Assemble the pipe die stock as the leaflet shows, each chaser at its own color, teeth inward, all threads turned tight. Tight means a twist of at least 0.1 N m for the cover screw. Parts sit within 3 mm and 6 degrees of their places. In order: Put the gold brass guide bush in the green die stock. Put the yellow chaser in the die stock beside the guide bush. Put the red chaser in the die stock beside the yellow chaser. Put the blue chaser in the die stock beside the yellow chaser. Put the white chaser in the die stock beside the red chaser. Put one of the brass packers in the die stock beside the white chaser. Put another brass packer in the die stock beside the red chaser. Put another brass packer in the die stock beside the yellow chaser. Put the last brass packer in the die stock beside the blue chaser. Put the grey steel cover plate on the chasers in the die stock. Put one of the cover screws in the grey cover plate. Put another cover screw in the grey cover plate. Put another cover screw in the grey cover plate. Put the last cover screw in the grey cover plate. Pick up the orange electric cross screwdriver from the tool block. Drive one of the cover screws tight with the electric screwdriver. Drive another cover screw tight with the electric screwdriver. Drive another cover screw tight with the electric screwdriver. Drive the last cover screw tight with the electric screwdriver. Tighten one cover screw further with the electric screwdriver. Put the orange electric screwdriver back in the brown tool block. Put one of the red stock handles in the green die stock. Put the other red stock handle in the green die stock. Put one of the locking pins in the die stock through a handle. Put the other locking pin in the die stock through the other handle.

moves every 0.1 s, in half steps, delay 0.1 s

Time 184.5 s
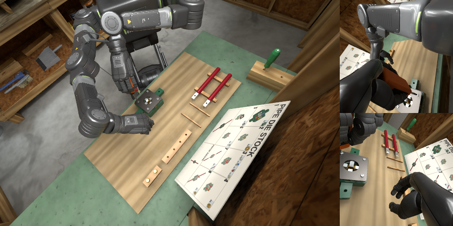C566 R456654301500600500594500534015t515532624i524562625m506562625r490540566l478539559e400619356 L441634341501600498493502600035t520478624i519427625m503429625r488434620l472432609e510605399

L499514502t494460484i501526492m501509497r500501500
L497514500501504498500t489460484m501507498
hold
Lt487460484
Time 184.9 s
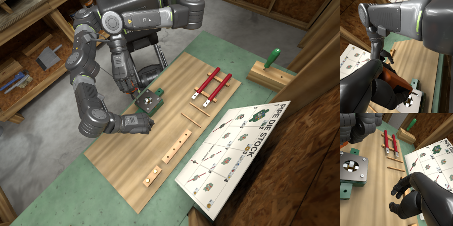C566 R456654301500600500594500534015t515532624i524562625m506562625r490540566l478539559e400619356 L442635341501600498492502600034t525478624i518427625m503432624r488436620l472432609e509605399

L499514502501508498500
Lt485460483m502507498
hold
hold
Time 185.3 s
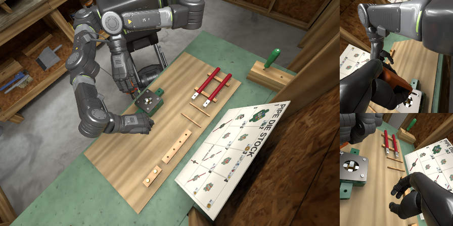C566 R456654301500600500594500534015t515532624i524562625m506562625r490540566l478539559e400619356 L441635341500600498493502600034t524478624i518427625m503431624r488435620l472432609e509605399

L500516503
L500516503501508498500
hold
hold
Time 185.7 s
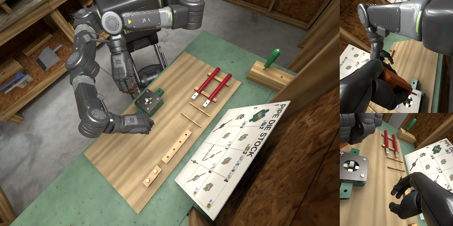C566 R456654301500600500594500534015t515532624i524562625m506562625r490540566l478539559e400619356 L441635341500600499493501600034t524478624i518427625m503431624r488435620l472432609e510605399

hold
L500516503501508498500
hold
hold
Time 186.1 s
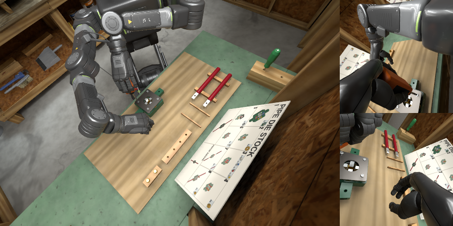C566 R456654301500600500594500534015t515532624i524562625m506562625r490540566l478539559e400619356 L441635340500600499494501600034t523478624i518427625m503431624r488435620l472432609e510605399

hold
L500516503501508498500
hold
hold
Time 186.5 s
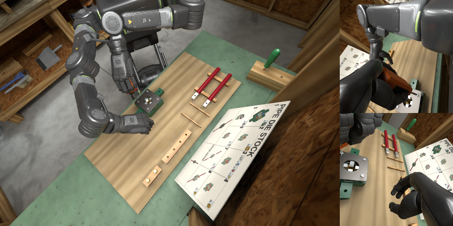C566 R456654301500600500594500534015t515532624i524562625m506562625r490540566l478539559e400619356 L441635341500600499495501600034t523478624i518427625m503431624r488435620l472432609e510605399

hold
hold
L500516503501508498500
hold
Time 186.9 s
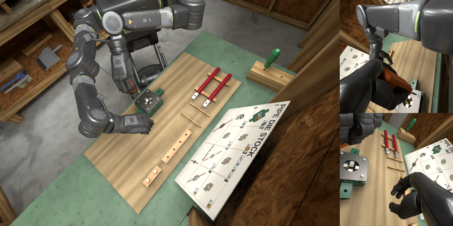C566 R456654301500600500594500534015t515532624i524562625m506562625r490540566l478539559e400619356 L441635341500600499495501600034t523478624i518427625m504431624r488435620l472432609e510605399

hold
hold
hold
L502506504500494500500
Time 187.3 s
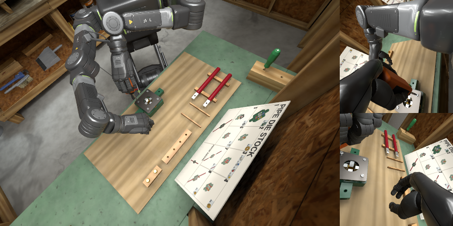C566 R456654301500600500594500534015t515532624i524562625m506562625r490540566l478539559e400619356 L441635341500600499496501600034t523478624i518427625m504431624r488435620l472432609e510605399

L502498504500480500500
L503492503498470499500e479472503
L503490503498464499500t488460483i502526492m501510497r501503500e472456508
L505490504498464499500e470452511
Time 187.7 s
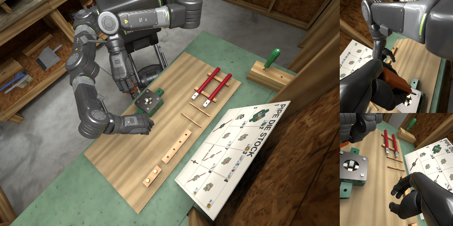C566 R456655301500600500594500534015t515532624i524562625m506562625r490540566l478539559e399619356 L441634340501600499478501598036t516478624i520427625m504428625r488431622l472432609e506601399

L503490503500464500500i501524493r501506499e468454512
L503490503500470500500e467458511
L503490503500472500500t495460483i499522493r501508497e467462511
L503490503500476500500e472474508
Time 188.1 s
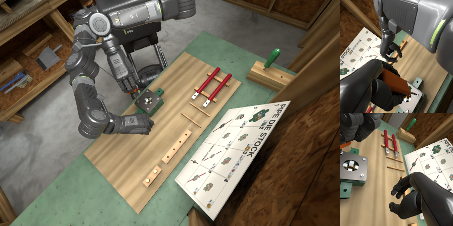C566 R456654301500600500594500534015t515532624i524562625m506562625r490540566l478539559e399619356 L442634340501600499457502590036t508478623i523429625m505427626r488428623l472432609e500593402

L502490504500476500500t500461485i498520494
L502488504500478500500t503461485m500514496r500509497
L500496506500480500500
L502498501501488498500t509461486r500509497
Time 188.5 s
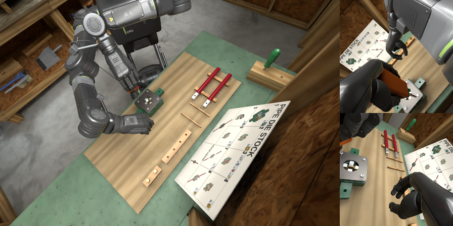C566 R456654301500600500594500534015t515532624i524562625m506562625r490540566l478539559e400619356 L442633340501600498444502582035t502478623i522431625m505426626r488425622l472432609e496591402

L502500501501494498500t511461486r500509498
Lt512461486r500508498
hold
Lt512460485
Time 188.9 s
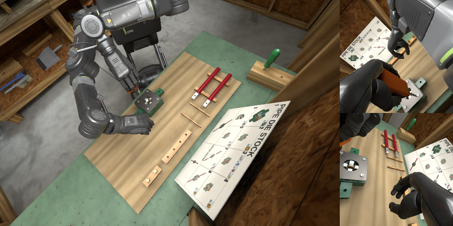C566 R456654301500600500594500534015t515532624i524562625m506562625r490540566l478539559e400619356 L442633340502600499441502581035t506478623i522430625m505426626r488426622l472432609e495591402

L504488501500506500500
L510474495500514500500t512460485
L523468485499530502500
L540472471500546503500
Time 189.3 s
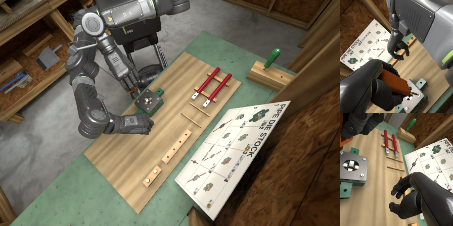C566 R456654301500600500594500534015t515532624i524562625m506562625r490540566l478539559e400619356 L443630339501600499449502586036t510478624i522429625m505427626r488428621l472432609e498590402

L554484462502554501500t509459484i499521493r500506499
L558490457500554500500
L545498465499546502500e556522505
L532504478499534502500
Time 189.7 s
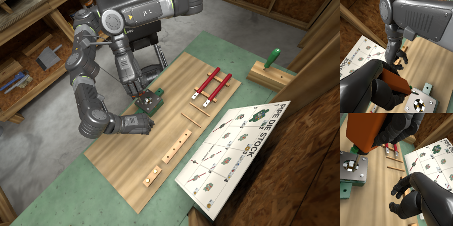C566 R456655301500600500594500534015t515532624i524562625m506562625r490540566l478539559e400619356 L453629331500600499481501598036t514478624i522428625m505427626r487429621l472432609e511594403

L518506491499520502500
L507502498t507460484i498523493r501505499
hold
hold
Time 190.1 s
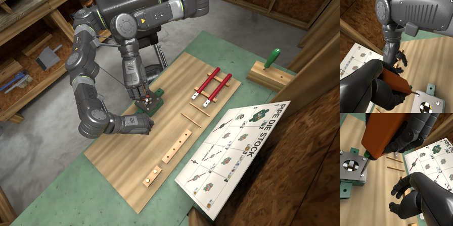C566 R456654301500600500594500534015t515532624i524562625m506562625r490540566l478539559e400619356 L455630329500600499490501599036t516478624i522428625m505428626r488431621l472432609e514596404

hold
L507502504
L512508505
L512514505
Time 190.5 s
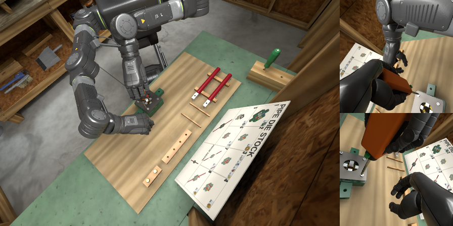C566 R456654301500600500594500534015t515532624i524562625m506562625r490540566l478539559e400619356 L456631329500600499490501599036t517478624i522428625m505428626r488431621l472432609e515597404

L507514504
L502516504
L500514503
L500514503
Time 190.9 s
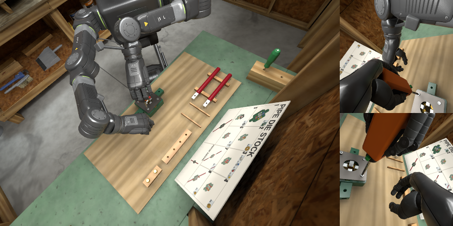C566 R456654301500600500594500534015t515532624i524562625m506562625r490540566l478539559e400619356 L457633330499600498489502599036t517478624i522428625m505428626r488431621l472432609e516598404

L502514501501502498500
L502514501t503459484i499524493r500504499
hold
L500514503
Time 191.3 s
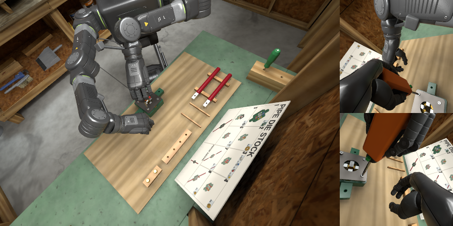C566 R456655301500600500594500534015t515532624i524562625m506562625r490540566l478539559e400619356 L457633329500600498490502600036t517478624i522428625m505428626r488432621l472432609e516598404

hold
L500514503501502498500t502459484
hold
hold
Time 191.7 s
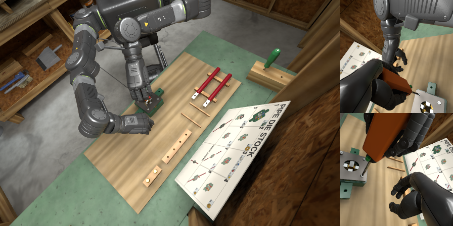C566 R456654301500600500594500534015t515532624i524562625m506562625r490540566l478539559e400619356 L457633329500600498491502600036t517478624i522428625m505428626r488432621l472432609e516598404

hold
L500514503500502500500
Lt501459484r501504499
hold
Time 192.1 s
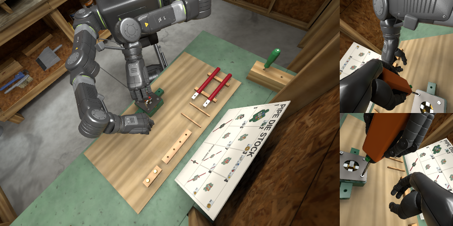C566 R456654301500600500594500534015t515532624i524562625m506562625r490540566l478539559e400619356 L457634329499600498492502600036t517478624i522428625m505428626r488432621l472432609e517599404

hold
L502514501
L502514501501502498500
hold
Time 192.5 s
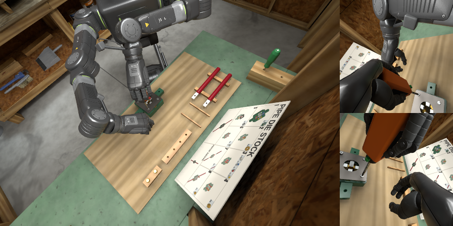C566 R456654301500600500594500534015t515532624i524562625m506562625r490540566l478539559e400619356 L457634329499600498492502600036t516478624i522428625m505428626r488432621l472432609e517599404

hold
hold
L502514504501502498500
hold
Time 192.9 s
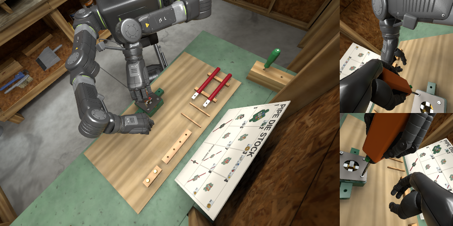C566 R456654301500600500594500534015t515532624i524562625m506562625r490540566l478539559e400619356 L457634329499600498493502600036t516478624i522428625m505428626r488432621l472432609e517599404

hold
hold
hold
L500512503501502498500
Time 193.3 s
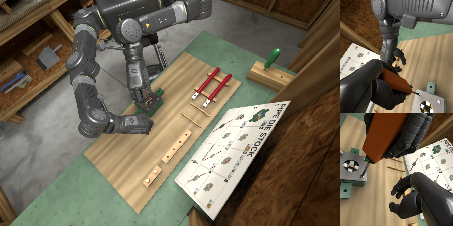C566 R456654301500600500594500534015t515532624i524562625m506562625r490540566l478539559e400619356 L457634329500600498493502600036t516478624i522428625m505428626r488432621l472432609e517599404

hold
Lt500460484m500513496
L502514504
L502514504500502500500
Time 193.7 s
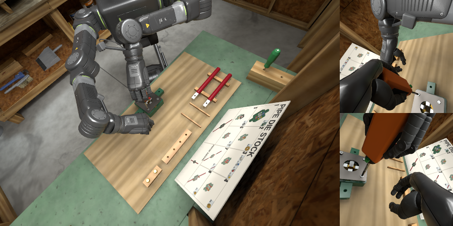C566 R456654301500600500594500534015t515532624i524562625m506562625r490540566l478539559e400619356 L456634329500600498494502600036t519478624i521427625m504429625r488433621l472432609e517599404

hold
L500514503501504498500
Lt493460484i500525492m500510496
Lm500507497r500502500
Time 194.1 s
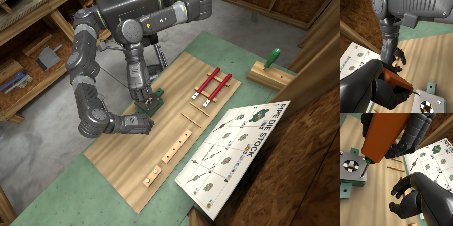C566 R456654301500600500594500534015t515532624i524562625m506562625r490540566l478539559e400619356 L457634329499600499493501600034t525478624i520427625m504432625r488435620l472432609e517599404

L502496501500500500500
L502496501t488459483
hold
Lt487459483m501508497r500503500
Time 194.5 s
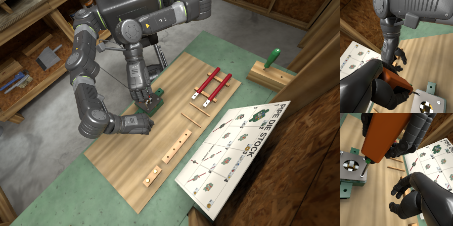C566 R456654301500600500594500534015t515532624i524562625m506562625r490540566l478539559e400619356 L457634329499600499491501600034t524478624i520427625m503431625r488436620l472432609e517599404

hold
L500498503498500499500t485459483
L502496504498490499500r500500499
L502494504498480499500
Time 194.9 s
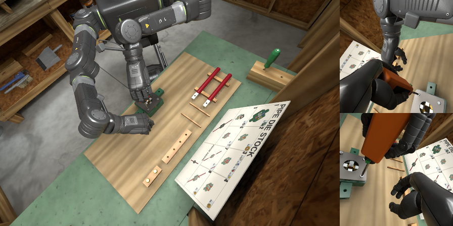C566 R456654301500600500594500534015t515532624i524562625m506562625r490540566l478539559e400619356 L457634329499600499487501599035t523478624i520427625m504431625r488436621l472432609e516599404

L503492505498470499500t486459483r500502499
L503490505498466499500m501509497r501505499
L503490505498464499500
L502490504498468499500t491460483i500523493r501507498
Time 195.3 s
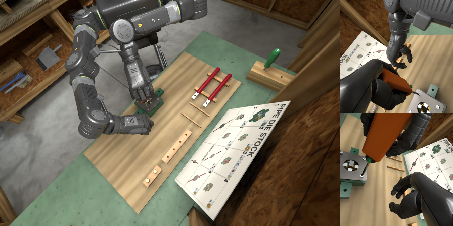C566 R456654301500600500594500534015t515532624i524562625m506562625r490540566l478539559e400619356 L457634329499600499465501594036t514478624i522428625m504428626r488431622l472432609e511597403

L502490504498472499500
L500488506500474500500e471490497
L500488506500476500500t498461485i499521494m500513496r501510497e471490497
L500488506500476500500e474490499
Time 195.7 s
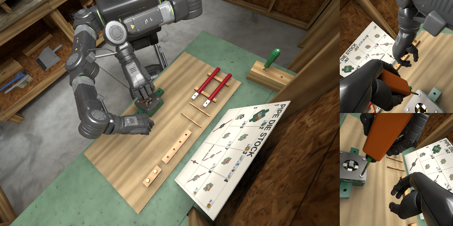C566 R456654301500600500594500534015t515532624i524562625m506562625r490540566l478539559e399619356 L457633330500600498448502585035t505478623i523430625m505427626r488427622l472432609e506594402

L500498506501478498500t505461486i498517495
L500498503500484500500t508460486r500511496
hold
L502498501500498500500t509460486i498518495
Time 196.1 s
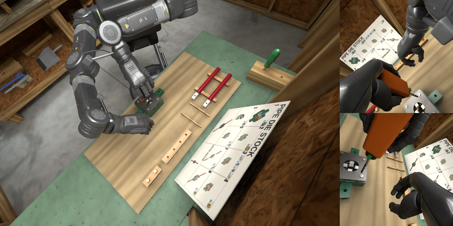C566 R456655301500600500594500534015t515532624i524562625m506562625r490540566l478539559e400618356 L457633330500600498439502579035t506479623i523430625m505427626r488427621l472432609e503594401

L502496504t509460485r501510497
Lt510460485i499519494r501509497
L500492506500502500500
L500482516501510498500t510460485
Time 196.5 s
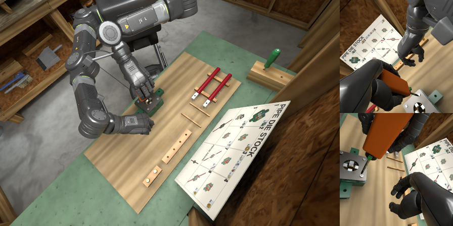C566 R456654301500600500594500534015t515532624i524562625m506562625r490540566l478539559e400618356 L457633330500600498439502579036t509479624i523430626m505427626r488428621l472432609e503594401

L498470530501522498500
L493468560501542498500
L490476583503556497500t509459485m499513496
L489488596501562496500e576494531
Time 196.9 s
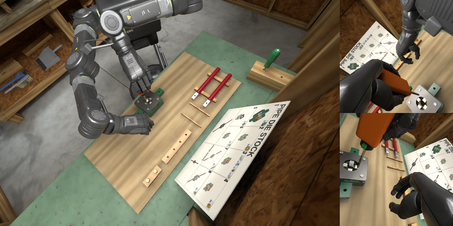C566 R456654301500600500594500534015t515532624i524562625m506562625r490540566l478539559e400618356 L455629339501600499459502591036t512479624i523429626m505427626r488429621l472432609e512592405

L489496590501558496500e568500529
L491502569501544498500e551508520
L492506546501530498500i498522493r500506499e534508513
L496506523501516498500e516510503
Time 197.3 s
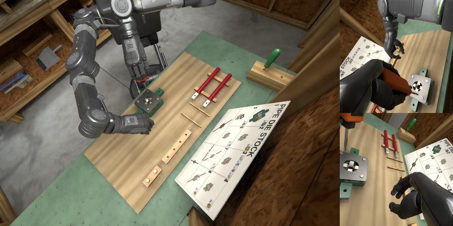C566 R456654301500600500594500534015t515532624i524562625m506562625r490540566l478539559e400619356 L454629353503600498489502599036t515479624i523428626m504428626r488431620l472432609e522592410

Le506506500
Lr501507498
hold
hold
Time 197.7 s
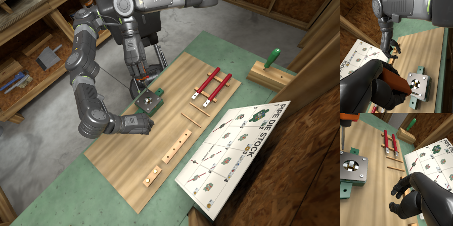C566 R456654301500600500594500534015t515532624i524562625m506562625r490540566l478539559e400619356 L454630354504600498492502600036t515479624i522428626m504428626r488431621l472432609e523593410

L496502502
L492510503
L492514503
L497514503
